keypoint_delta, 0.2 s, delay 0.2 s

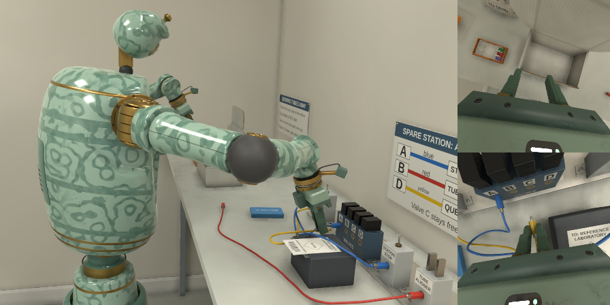R 252 430 1015, 33 94 7, 21 0 -98, 12. L -129 312 1707, 49 85 17, 32 1 -95, 50. Base. Camera 506, 1 23 97, 100 -3 0

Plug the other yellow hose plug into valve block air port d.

R538512506502501488497501510 L500500500 B500500500
